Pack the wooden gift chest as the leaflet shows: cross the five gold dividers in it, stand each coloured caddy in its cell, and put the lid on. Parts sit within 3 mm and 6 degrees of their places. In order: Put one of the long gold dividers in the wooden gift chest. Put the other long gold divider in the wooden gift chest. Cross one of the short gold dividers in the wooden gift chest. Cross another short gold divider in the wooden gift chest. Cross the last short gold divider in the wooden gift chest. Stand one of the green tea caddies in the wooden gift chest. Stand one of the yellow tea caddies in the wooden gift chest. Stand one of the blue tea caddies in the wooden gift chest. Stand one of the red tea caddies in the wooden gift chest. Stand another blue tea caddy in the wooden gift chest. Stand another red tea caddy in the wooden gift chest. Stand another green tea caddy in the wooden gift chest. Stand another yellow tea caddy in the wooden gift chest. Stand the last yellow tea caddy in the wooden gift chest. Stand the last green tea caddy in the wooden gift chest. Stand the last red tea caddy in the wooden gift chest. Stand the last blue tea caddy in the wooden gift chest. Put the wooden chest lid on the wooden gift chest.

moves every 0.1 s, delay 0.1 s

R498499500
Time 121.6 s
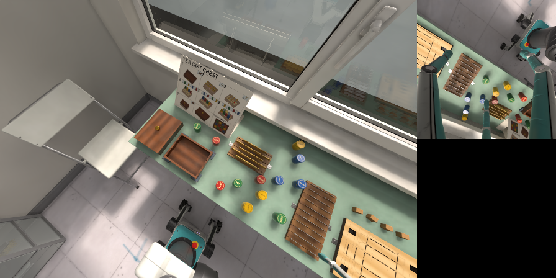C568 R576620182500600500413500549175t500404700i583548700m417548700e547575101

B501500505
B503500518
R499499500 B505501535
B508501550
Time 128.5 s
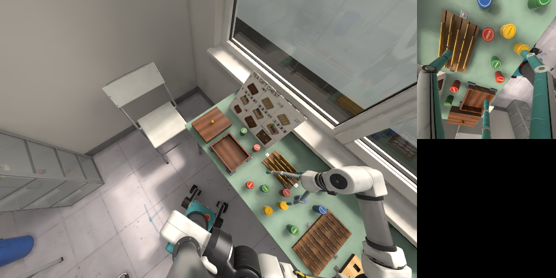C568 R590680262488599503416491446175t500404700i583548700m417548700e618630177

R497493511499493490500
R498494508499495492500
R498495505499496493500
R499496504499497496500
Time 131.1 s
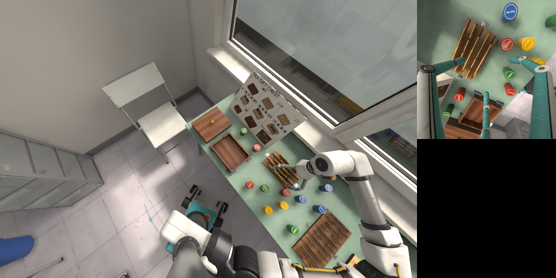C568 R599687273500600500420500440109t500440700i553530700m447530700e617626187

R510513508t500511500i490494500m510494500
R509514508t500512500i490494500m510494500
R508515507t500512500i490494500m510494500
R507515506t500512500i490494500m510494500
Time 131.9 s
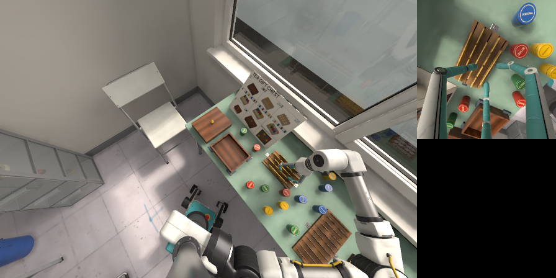C568 R605698277500600500420500440046t500473700i526515700m474515700e618629190

R501518501t500506500i495497500m505497500
R500518500t500503500i495497500m505497500
R499517500t500504499i496497499m504497499
R499512500t500508498i490494497m509494497
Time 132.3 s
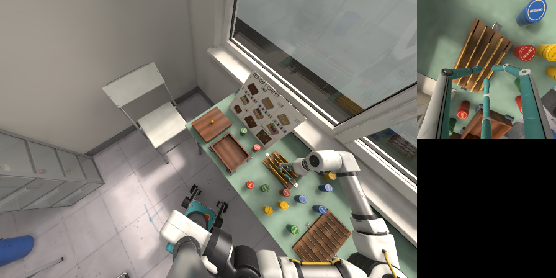C568 R606705278500600500420500440026t500482700i517510700m483510700e618631190

Rt500499500i499499500m501499500
hold
Rt500496501
hold
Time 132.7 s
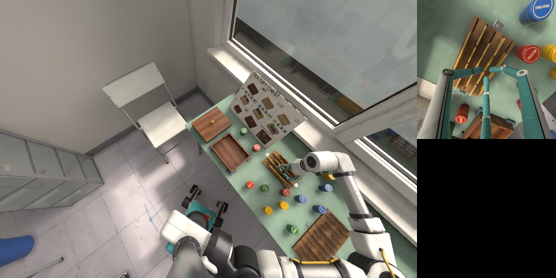C568 R606707278500600500420500440022t500482700i515508699m485508699e618631190

hold
R499506499
R499514498
R499520498
R499520499
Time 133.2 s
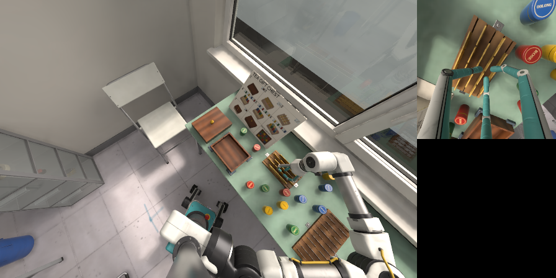C568 R606710278500600500420500440022t500482700i515508700m485508700e619633190

R499513499
hold
hold
Rt500503500i497499500m503499500
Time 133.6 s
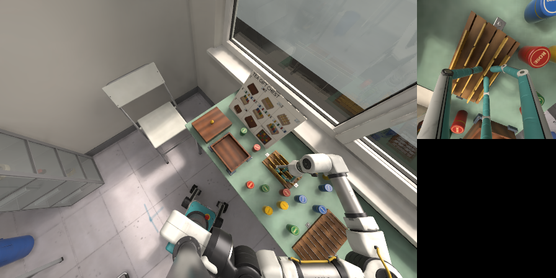C568 R606715278500600500420500440022t500483700i515508700m485508700e619634190

Rt500505500i496498500m505498500
Rt500505500i496498500
Rt500505500i496497500m504497500
Rt500505500i496497500m504497500
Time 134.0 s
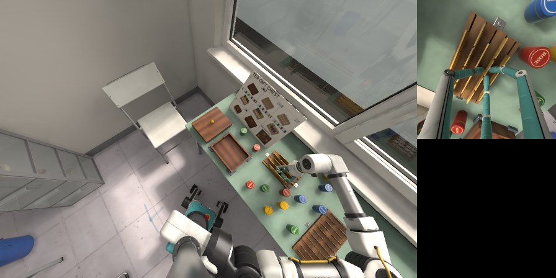C568 R606715278500600500420500440012t500488700i511506700m490506700e619634190

R498499500t500505500i496497500m504497500
Rt500501500i495498500m505497500
Ri499500500m505497500
Rt500503499i498498499m502498499
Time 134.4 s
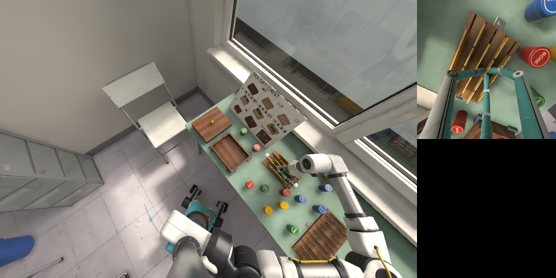C568 R606715278500600500420500440004t500490700i506504700m494504700e619634190

Rt500513495i487492493m513492493
Rt500522491i475485487m524486487
Rt500527488i469481483m531481482
R499497499m530481482
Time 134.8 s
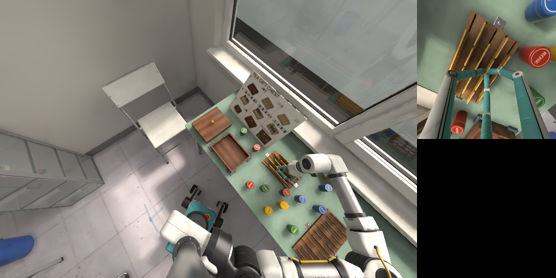C568 R606715278500600500420500440000t500493699i504503698m496504699e619634190

R499488499i471482483
R499477500
R497462501
R493452503e497483504
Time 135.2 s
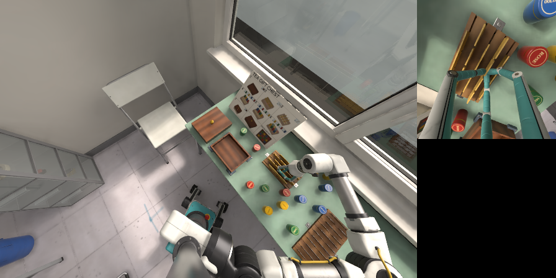C568 R606711278500600500420500440000t500493699i504503698m496503699e619633190

R478455510e496480514
R462466518
R448481525
R442491529
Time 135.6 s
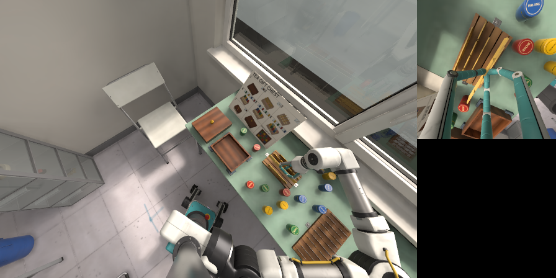C568 R598697282501600500420500440000t500493699i504503698m496503699e617626197

R439495530
R438498530e488491547
R438499530e484488549
R438499530499500500500
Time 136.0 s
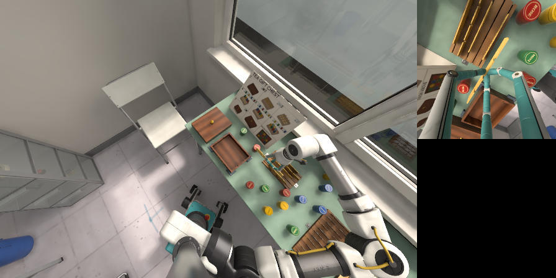C568 R578696292501600500420500440000t500493699i504503698m496503699e613622213

R438499531
R438499531498500500500
R439499531
R439499530499500500500e468496552
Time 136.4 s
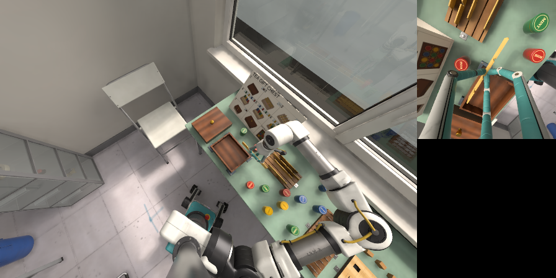C568 R558696302501600498420500440000t500493699i504503698m496503699e604618232

R441503528499500500500e466497549
R446508526499500500500e466499545
R460515519498500500500e475506534
R476520511
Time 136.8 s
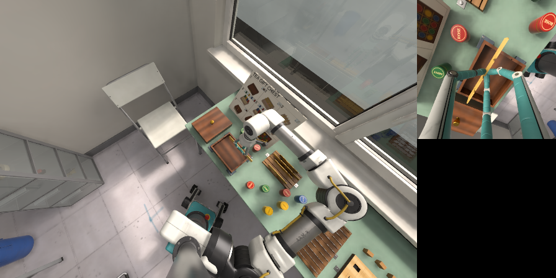C568 R539698311502600495420499440000t500493699i504503698m496503699e593617248

R490516505
hold
hold
hold
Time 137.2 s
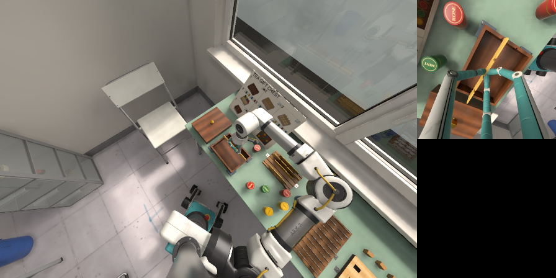C568 R535702313502600494420498440000t500493699i504503698m496503699e592619249

R499500499
R499501498501499499500
R500502497
R500503497500500498500
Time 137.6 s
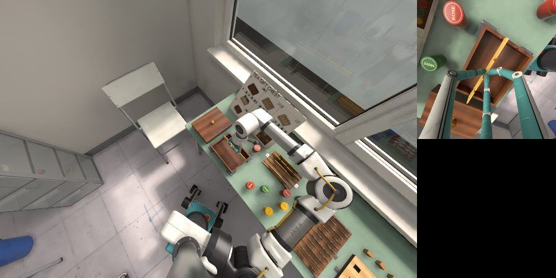C568 R535703313502600495421499439000t500493699i504503698m496503699e592619249

R500503499
R499504500
R499505500
R499506499
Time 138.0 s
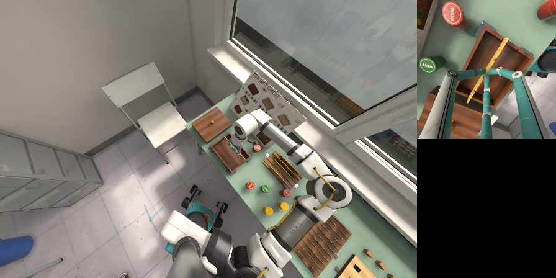C568 R536705312503600495420499440000t500493699i504503698m496503699e591620250

R499507499
R498506500
R498503501
R497501501
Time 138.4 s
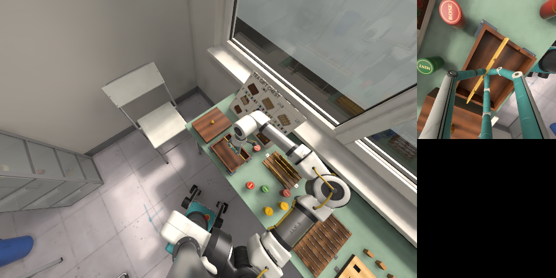C568 R535707312503600495420499440000t500493699i504503698m496503699e591621250

R498501501501500500500
R498502500502500501500
R499503499503500502500
R500503498503500503500
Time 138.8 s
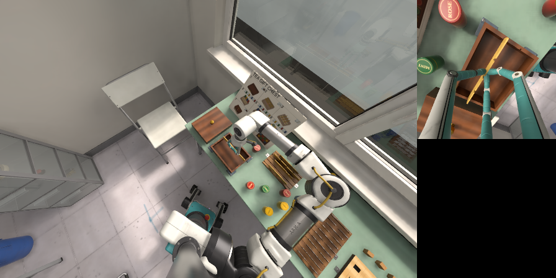C568 R535708313502600496420500440000t500493699i504503698m496503699e592621250

R500503497504500503500
R500503498
hold
R499500499501500501500
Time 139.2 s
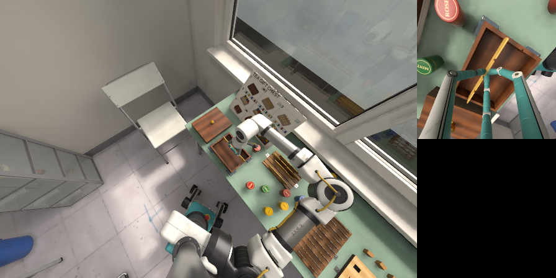C568 R535709313500600500420500440000t500493699i504503698m496503699e595623247

hold
hold
hold
hold
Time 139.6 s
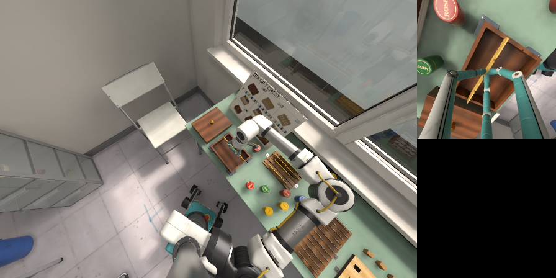C568 R535709312499600500420499440000t500493699i504503698m496503699e595623247

R499501500
R499503500
R499505499
R499506499
R499506499
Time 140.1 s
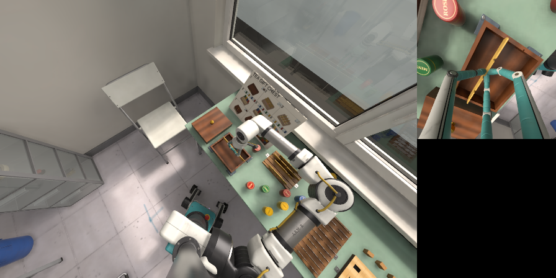C568 R535711312499600500420499440000t500493699i504503698m496503699e595624247

R499506500
R499506500
R499506499
R499505499
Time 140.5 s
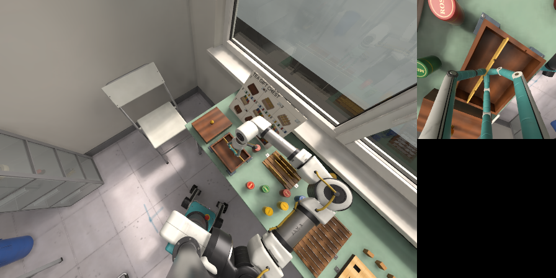C568 R536713313499600500420499440000t500493699i504503698m496503699e595625247

R499505499
hold
R499502500
hold
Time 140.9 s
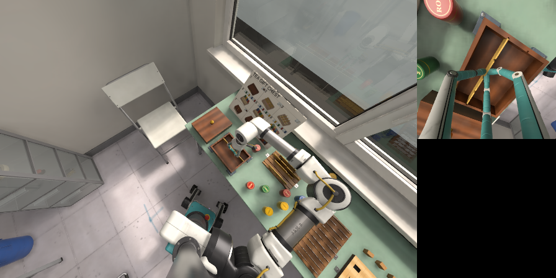C568 R536715313499600500420499440000t500494699i504503698m496503699e596626248

hold
R499499500
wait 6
Ri472482483m528482483
Rt500519492i479486488m521486488
Rt500507498i494495497m506495497
Rt500499500i503500500m497500500
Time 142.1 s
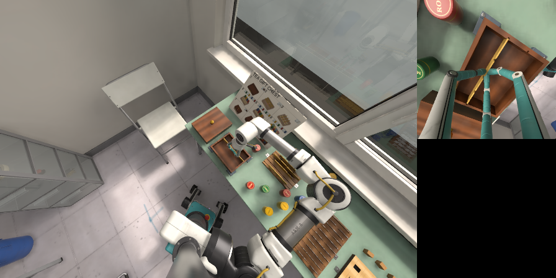C568 R536715313499600500420499440000t500493699i504504698m496504699e596626248

Rt500499500i503500500m497500500
Rt500499500i504500500m496500500
Rt500498500i503501500m497500500
Rt500495499i506502500m493503500
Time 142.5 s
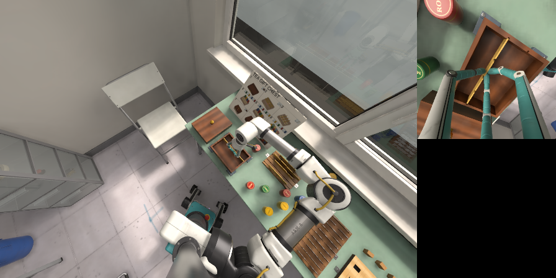C568 R536715313499600500420499440006t500490699i508505698m492505699e595626248

Rt500494500i505502501m493503501
Rt500497501m496502501
Rm499500500
R499497499
R498488500500500499500
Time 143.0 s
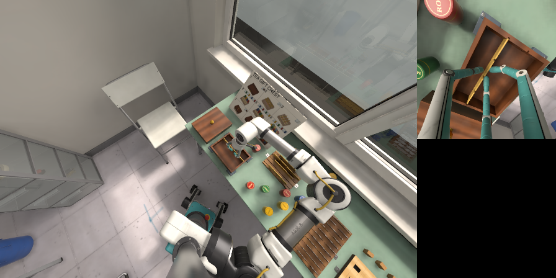C568 R536715313499600500420499440017t500485700i513507699m486508699e595626248

R499475499m501500500
R505461497
R516453494t500497500i502501500m498501500
R534461488
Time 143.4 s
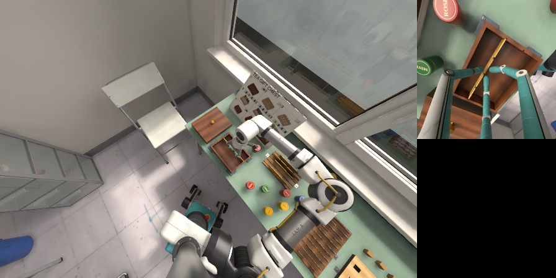C568 R537706312500600501420500440017t500485700i513507699m487508699e596621245

R549476483499500499500i502501500
R559490479
R563497477e529506454
R564499477e527507453
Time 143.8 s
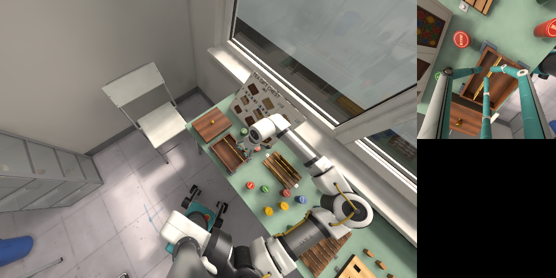C568 R553698307500600500420500440022t500483700i515509699m485509699e605620231

R564499477e524507453
R564499477e521509455
R564498477e518510457
R564499477e516512458
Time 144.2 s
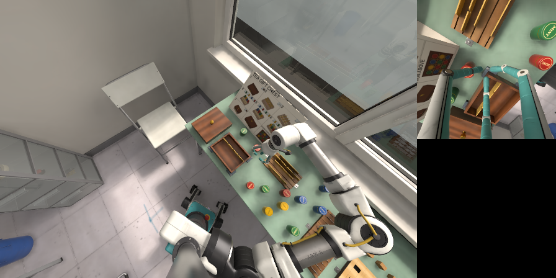C568 R575698299500600500420500440022t500483700i515509699m485509699e612622215

R564499478e513511461
R564499478e511511463
R563500478e509510465
R560504478e507510471
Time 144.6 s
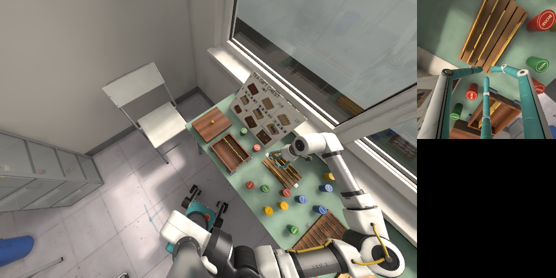C568 R597699292500600500420500440022t500483700i515509699m485509699e616626203

R555511480
R539518485
R522523491
R508517497
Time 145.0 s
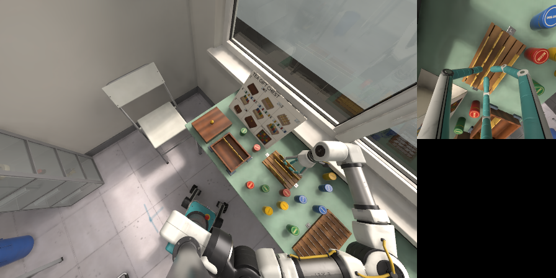C568 R614703286500600500420499440022t500483700i515509699m485509699e618630197

hold
R499501500
hold
hold
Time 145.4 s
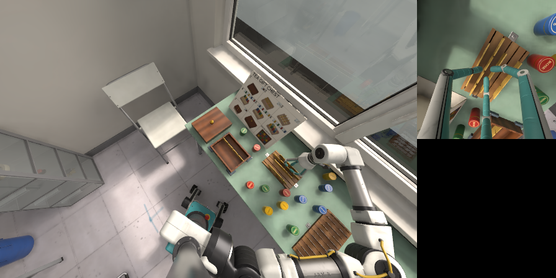C568 R616707286500600500420500440022t500483700i515509699m485509699e618631197

R499507499
R499515499
R499521499
R499521500
R498514499501499500500
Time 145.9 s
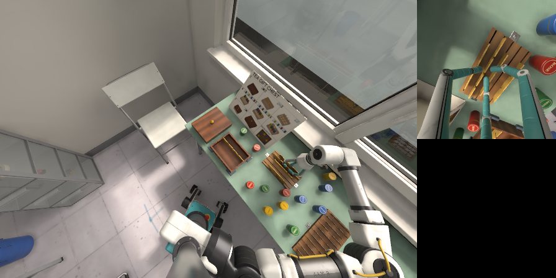C568 R616712286500600500420500440022t500483700i515509699m485509699e618633197

hold
hold
R499499500500500500500t500503500i498499500m502499500
Rt500505500i496498500m504498500
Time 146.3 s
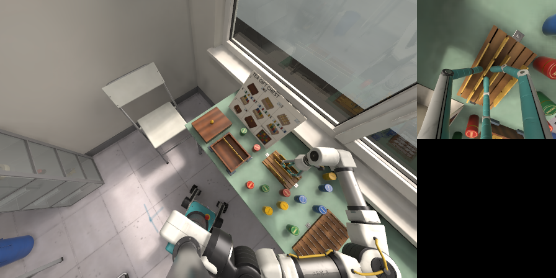C568 R616715286500600500421500439022t500483700i515509699m485509699e618634196

Rt500505500i496498500
Rt500505500i496498500m504498500
Rt500505500i496498500m504498500
Rt500505500i496498500m504498500
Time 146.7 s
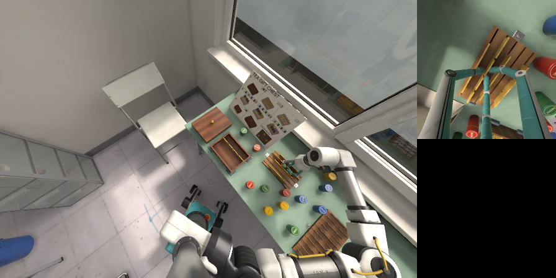C568 R616715286500600500421500439009t500490700i510506699m490506699e618634196

Rt500505500i496497500m504498500
Rt500500499i495497500m500499500
Ri495496499
Rt500504499i498498499m502498499
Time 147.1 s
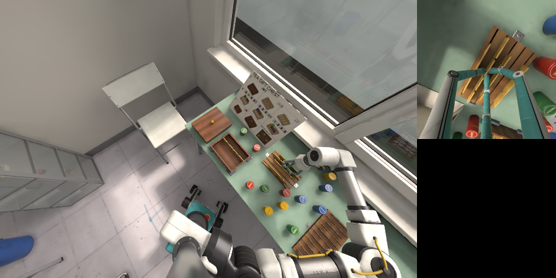C568 R616715286500600500421500439005t500491700i506505700m492505700e618634196

Rt500514496i488492494m514492494
Rt500523491i476485487m525485488
R499497499t500527487i469480481m530481483
R498489499m528481484
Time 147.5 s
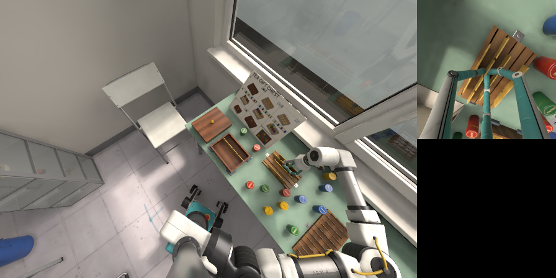C568 R616715286500600500421500439000t500494699i504504699m496504698e618634196

R498477499
R496461500i471480482
R492451501t500525489i472480483e497482502
R475455506
